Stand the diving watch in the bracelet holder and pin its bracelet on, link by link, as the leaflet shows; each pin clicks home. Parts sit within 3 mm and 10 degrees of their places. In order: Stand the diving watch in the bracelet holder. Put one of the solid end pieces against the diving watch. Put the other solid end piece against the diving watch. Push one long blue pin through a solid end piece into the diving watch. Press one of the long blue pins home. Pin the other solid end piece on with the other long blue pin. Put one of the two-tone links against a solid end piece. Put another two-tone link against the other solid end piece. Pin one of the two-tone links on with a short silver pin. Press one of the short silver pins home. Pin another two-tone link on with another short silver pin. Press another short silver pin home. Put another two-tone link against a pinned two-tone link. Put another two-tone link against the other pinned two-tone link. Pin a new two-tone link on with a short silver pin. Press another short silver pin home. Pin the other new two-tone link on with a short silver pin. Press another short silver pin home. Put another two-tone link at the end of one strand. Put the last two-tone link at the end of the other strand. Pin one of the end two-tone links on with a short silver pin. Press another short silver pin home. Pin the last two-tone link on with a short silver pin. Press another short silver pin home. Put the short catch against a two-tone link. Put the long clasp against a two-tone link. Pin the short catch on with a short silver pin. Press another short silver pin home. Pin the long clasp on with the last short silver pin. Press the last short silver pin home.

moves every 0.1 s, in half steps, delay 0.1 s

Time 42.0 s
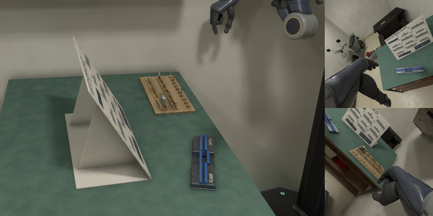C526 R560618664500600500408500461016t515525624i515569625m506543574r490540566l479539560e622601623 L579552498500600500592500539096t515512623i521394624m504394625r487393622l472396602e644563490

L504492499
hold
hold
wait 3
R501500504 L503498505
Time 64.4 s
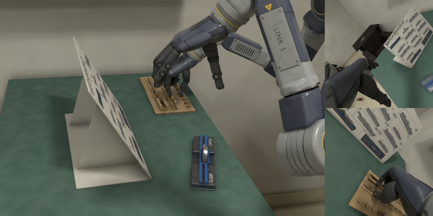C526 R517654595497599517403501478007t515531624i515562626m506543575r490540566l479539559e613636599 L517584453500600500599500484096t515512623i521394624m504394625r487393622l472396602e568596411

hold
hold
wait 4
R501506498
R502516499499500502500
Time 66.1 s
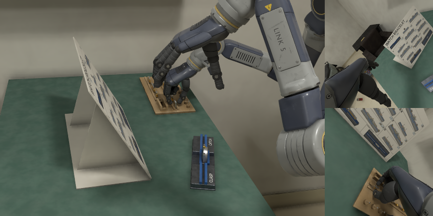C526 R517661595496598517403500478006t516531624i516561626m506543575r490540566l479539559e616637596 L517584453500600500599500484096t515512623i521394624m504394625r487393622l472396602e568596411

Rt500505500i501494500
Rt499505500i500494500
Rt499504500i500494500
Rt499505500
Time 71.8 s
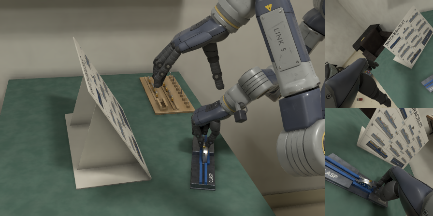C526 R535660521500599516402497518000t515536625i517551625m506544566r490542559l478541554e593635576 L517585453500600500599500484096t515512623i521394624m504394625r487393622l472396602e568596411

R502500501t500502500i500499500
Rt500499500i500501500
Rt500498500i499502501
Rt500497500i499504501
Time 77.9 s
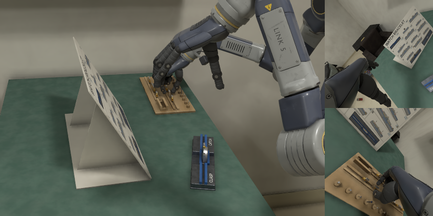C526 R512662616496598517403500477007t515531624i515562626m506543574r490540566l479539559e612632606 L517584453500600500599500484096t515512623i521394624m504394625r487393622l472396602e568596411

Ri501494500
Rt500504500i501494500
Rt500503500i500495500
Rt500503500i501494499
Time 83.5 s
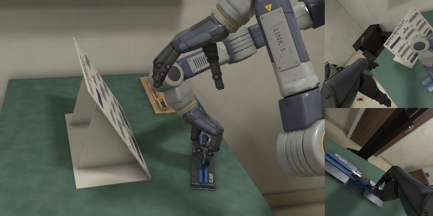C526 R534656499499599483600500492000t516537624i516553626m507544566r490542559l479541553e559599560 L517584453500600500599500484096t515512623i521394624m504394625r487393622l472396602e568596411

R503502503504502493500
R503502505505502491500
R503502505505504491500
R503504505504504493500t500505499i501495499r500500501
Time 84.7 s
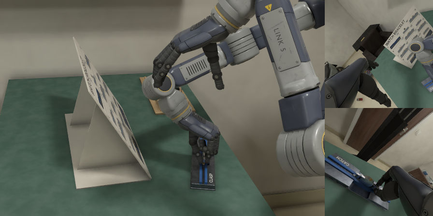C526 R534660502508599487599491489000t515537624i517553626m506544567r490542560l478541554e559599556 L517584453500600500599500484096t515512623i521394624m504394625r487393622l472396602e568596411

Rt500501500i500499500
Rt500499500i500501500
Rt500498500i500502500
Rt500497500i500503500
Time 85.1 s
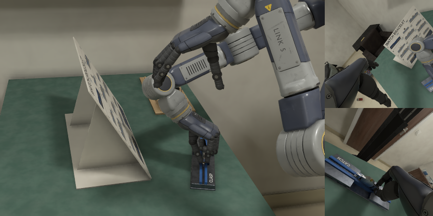C526 R534660502508599487599491489000t514536625i516553626m506544567r490542560l478541554e559599556 L517585453500600500599500484096t515512623i521394624m504394625r487393622l472396602e568596411

Rt500496500i499506500
Rt501494500i498515500m500500503r500500502l500499502
Rt501496500i498518499m500500505r500499504l501498503
Rt501500500i499508498m500500505r500499505l500499504
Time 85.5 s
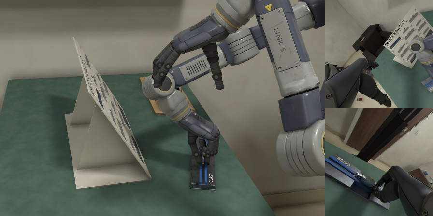C526 R534660502508599487599491489006t515530625i515559627m507544569r490541561l478540555e560599556 L517585453500600500599500484096t515512623i521394624m504394625r487393622l472396602e568596411

Rt500502500i500500499r500499503l501499503
Rm500500502r500500502l500500502
Rr500500502
Rl500500501
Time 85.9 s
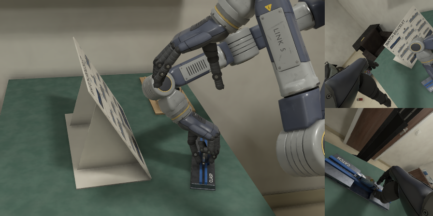C526 R534660502508599487599491489007t515531625i515563625m507543573r490540565l478539559e560599556 L517584453500600500599500484096t515512623i521394624m504394625r487393622l472396602e568596411

hold
hold
R501488502
R503478503
R503462503
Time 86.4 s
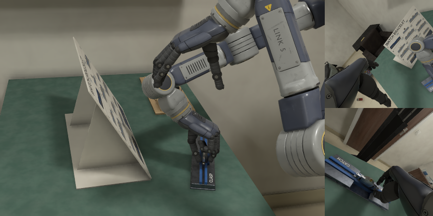C526 R534658502508599487599491489007t515531625i515563625m507543574r490540566l478539560e559598557 L517585453500600500599500484096t515512623i521394624m504394625r487393622l472396602e568596411

R503452503
R502456501
R502470501
hold
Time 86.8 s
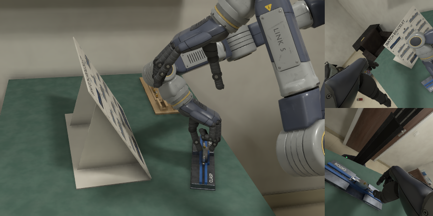C526 R534649502508599487599491489007t515531625i515563625m507543574r490540566l478539560e558596559 L517584453500600500599500484096t515512623i521394624m504394625r487393622l472396602e568596411

R503496503
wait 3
Rt500496501i499506502
Rt500483502i499520503
Rt500468501i499533500
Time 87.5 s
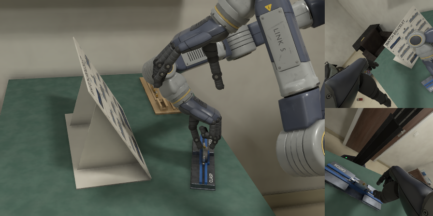C526 R534649502508599487599491489008t515531625i515564626m507543574r490540566l478539560e558596559 L517585453500600500599500484096t515512623i521394624m504394625r487393622l472396602e568596411

Rt500463498i500535497m500500501
Rt500472496i501524496
hold
hold
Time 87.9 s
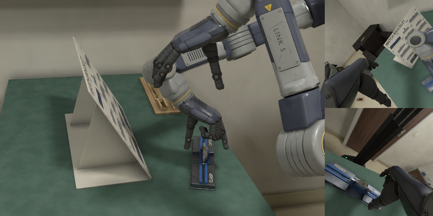C526 R534649502508599487599491489064t515494625i514602625m507543574r490540566l478539560e558596559 L517585453500600500599500484096t515512623i521394624m504394625r487393622l472396602e568596411

hold
hold
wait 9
R501498513500506500500t500511501i500494501
R501498527500514500500t501516501i500488502
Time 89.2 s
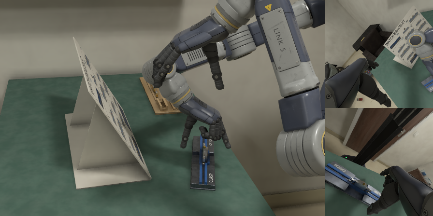C526 R534649502508599487599491489071t515488623i515605624m507544575r490540566l478539560e558596559 L517585453500600500599500484096t515512623i521394624m504394625r487393622l472396602e568596411

R500500548501524502500t500516497i500488501e504520569
R497502565501532502500t500513491i500494499
R497502574502538501500t501513484
R496500576502540501500t501509486i500494489
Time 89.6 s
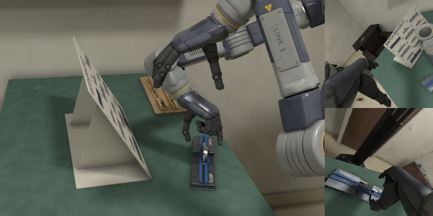C526 R533649511504599487596492473045t515507621i515590627m507544575r490540566l478539560e559601573 L517585453500600500599500484096t515512623i521394624m504394625r487393622l472396602e568595411

R496500576502540501500t501511491i500490484
R496502576502538501500t501511496i501490483
R494502575502538501500t501511499i501491491
R494502577502540501500t501510500i502490497e541520563
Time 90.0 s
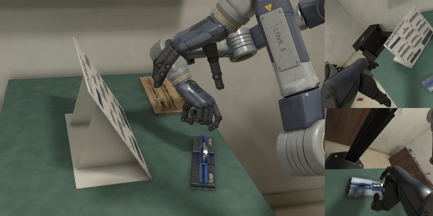C526 R532650527500599488583493445026t517521607i516579611m507544575r490540566l478539560e567609590 L517584453500600500599500484096t515512623i521394624m504394625r487393622l472396602e568596411

R496502578502540499500t500507500i501490499e544518559
R496502576502540499500t500503500i501488500e545518549
R494502575502538501500t500501500i501492500e546518543
R494502575502538501500t500503500e545516539
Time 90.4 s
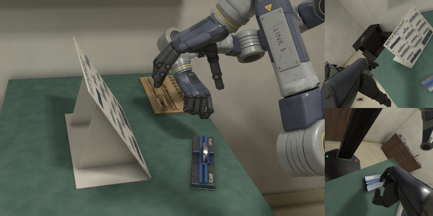C526 R530650546496599490560494420009t517530607i517565608m507544575r490540566l478539560e580615605 L517584453500600500599500484096t515512623i521394624m504394625r487393622l472396602e568596411

R494502575502540499500t500499500i500499499
R494502575502540499500t500498499i500496499m500500498r500500498l500500498
R494502575502540499500t500501500i500498500m499500500r500499500l501500500
R496500576502538499500t500500499i500499500r500500499
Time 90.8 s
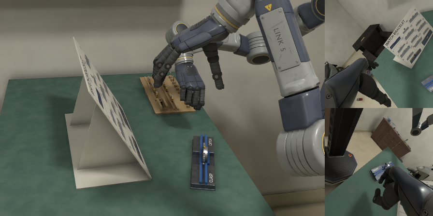C526 R528651563494600493533495406007t517530606i518561607m507544574r490540565l478539559e590618612 L517584453500600500599500484096t515512623i521394624m504394625r487393622l472396602e568596411

R494500575502538499500t500503499i500498499m500500498r500500498l500501499
R494502575502540499500t500500499i500499500m500500501r500500501l500500501
R494502575502540499500t500502499i500497499m500500499r500500499l500500499e534502519
R494502575502538499500t500501501i500500501m500500502r500500502l500500501
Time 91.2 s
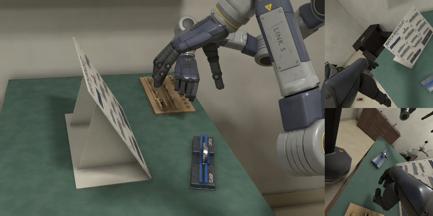C526 R527651577494600496508496400004t517532606i518560607m506543573r490540565l479539559e597620615 L517584453500600500599500484096t515512623i521394624m504394625r487393622l472396602e568596411

R494502575504538499500t500501500i500499499m500501500r500501500
R493502575502540499500t500501501i500501501m500500501r500500501l500500501
R493500575502540499500
R494502575502540499500
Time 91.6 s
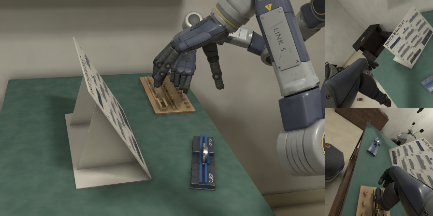C526 R525652594495600499478498402003t517533606i518559607m506544574r490541566l478539559e603621618 L517584453500600500599500484096t515512623i521394624m504394625r487393622l472396602e568596411

R495502573502540499500
R494504571501538498500e515494512
R496510563501532498500
R497514551500526500500
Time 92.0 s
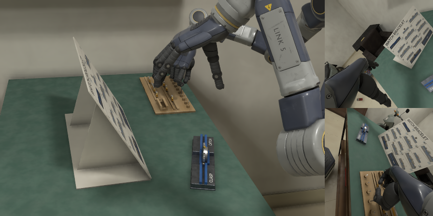C526 R523653612497600501447500415003t517534606i518560608m506543574r490540566l478539560e608620620 L517584453500600500599500484096t515512623i521394624m504394625r487393622l472396602e568596411

R499518529502516501500
R501518511
R502512499
hold
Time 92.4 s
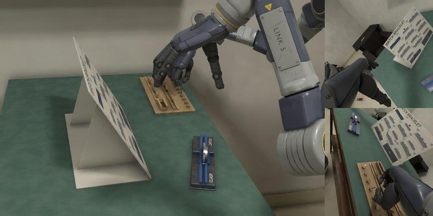C526 R523657617497600502439500420003t517534606i518560608m506543574r490540566l478539560e609621620 L517584453500600500599500484096t515512623i521394624m504394625r487393622l472396602e568596411

hold
R502498501
R502500501
R500508500
R501516498
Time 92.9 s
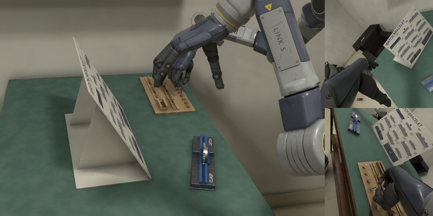C526 R523657617497600502439500420003t517534606i518560608m506543574r490540566l478539560e609621619 L517584453500600500599500484096t515512623i521394624m504394625r487393622l472396602e568596411

R501518498
R501514498
R502508499
hold
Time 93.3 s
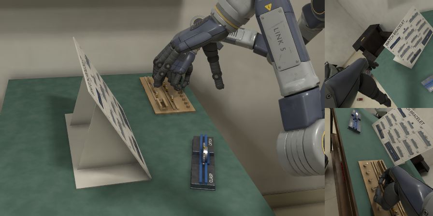C526 R522661617497600502440500420003t517534606i518560608m506543574r490540566l478539560e609622618 L517584453500600500599500484096t515512623i521394624m504394625r487393622l472396602e568596411

hold
Rt500504500i500495500
hold
Rt500504500i500494500
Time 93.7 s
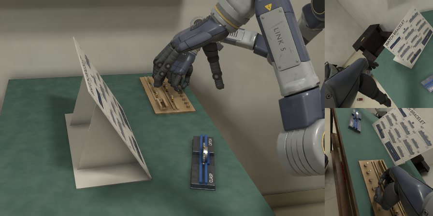C526 R522662617497600502440500420000t517536606i518558608m506543574r490540566l478539560e609622618 L517584453500600500599500484096t515512623i521394624m504394625r487393622l472396602e568596411

Ri501494499
hold
Rt500502500
Rt500500499i500499499
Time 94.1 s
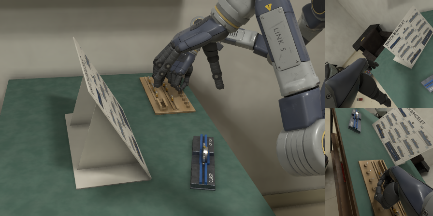C526 R522661617497600502440500420000t517538607i519552608m506543574r490540566l478539560e609622618 L517584453500600500599500484096t515512623i521394624m504394625r487393622l472396602e568596411

Rt501502498i501497498m500500499r500500499l500500499
Rt501503498m500500497r500500497l501500497
Ri501496498
Rm500500497r500500497
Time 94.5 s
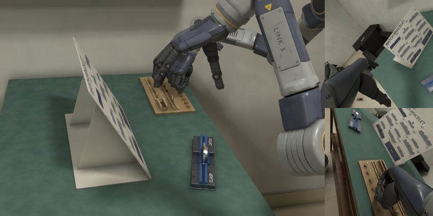C526 R522661617497600502440500420000t518539606i520551607m506543572r490540564l479539557e609622618 L517584453500600500599500484096t515512623i521394624m504394625r487393622l472396602e568596411

Rm500500497r500501498l500501498
Rr500501498
Rt500503498m500501498l500501498
R501500498
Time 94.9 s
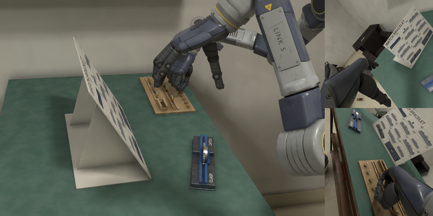C526 R522661617497600502440500420000t518539606i520551608m506543569r490541561l479540555e609622618 L517584453500600500599500484096t515512623i521394624m504394625r487393622l472396602e568596411

hold
hold
hold
R502490501
R502480501
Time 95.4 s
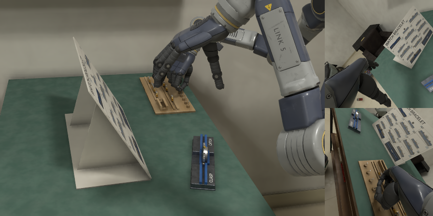C526 R522662617497600502440500420000t518539606i520551607m506544568r490541561l479540555e609622618 L517584453500600500599500484096t515512623i521394624m504394625r487393622l472396602e568596411

R502472501
R503464497
R504454486500502500500
R504448468498504499500
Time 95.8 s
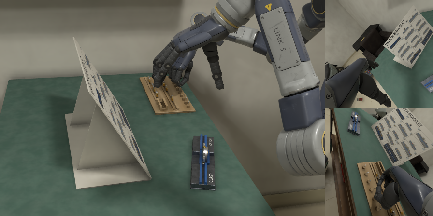C526 R522656616497600502440500420000t518539606i520551607m506544568r490541561l479540555e609621619 L517584453500600500599500484096t515512623i521394624m504394625r487393622l472396602e568596411

R508456438498508499500e508508494
R512470410500512500500e513520481
R513484396500514500500e513530468
R515492390500516500500e510532463
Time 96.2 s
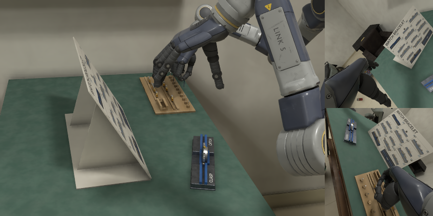C526 R524647601497600502434500425000t518539606i520551607m506544568r490541561l479540555e611625616 L517584453500600500599500484096t515512623i521394624m504394625r487393622l472396602e568596411

R515496390500516500500
R515496390500514500500
R515498390498514499500
R515498390498516499500
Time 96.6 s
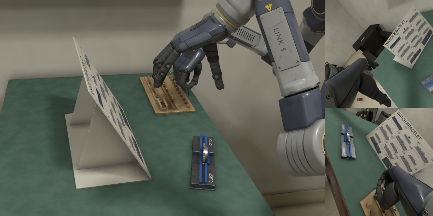C526 R526646580498600503427500432000t518539606i520551607m506544568r490541561l479540555e612630609 L517584453500600500599500484096t515512623i521394624m504394625r487393622l472396602e568596411

R514498392500516500500
R514498392499514502500
R515498390499514502500e472504474
R515496390500516500500
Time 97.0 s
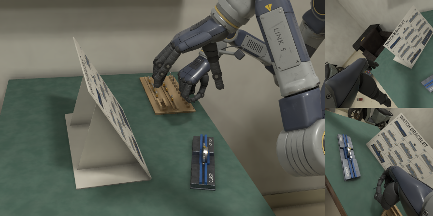C526 R530646553498600503418500442000t518539606i520551608m506544568r490541561l479540555e608634600 L517584453500600500599500484096t515512623i521394624m504394625r487393622l472396602e568596411

R514496392500516500500
R514498394499516502500
R513498406498514501500
R511498420498512499500
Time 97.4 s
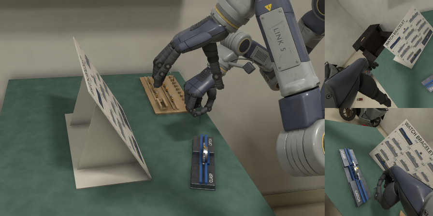C526 R532645529498600503412500452000t518539606i520551608m506544568r490541561l479540555e597633592 L517585453500600500599500484096t515512623i521394624m504394625r487393622l472396602e568596411

R508498446500508500500
R506498469499504502500
R506498487
hold
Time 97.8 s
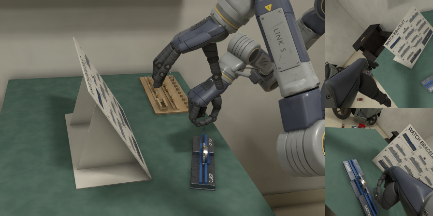C526 R533645519498600503410500457000t518539606i520551608m506544568r490541561l479540555e592632588 L517585453500600500599500484096t515512623i521394624m504394625r487393622l472396602e568596411

hold
R501500502
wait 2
R501500502
R503500505
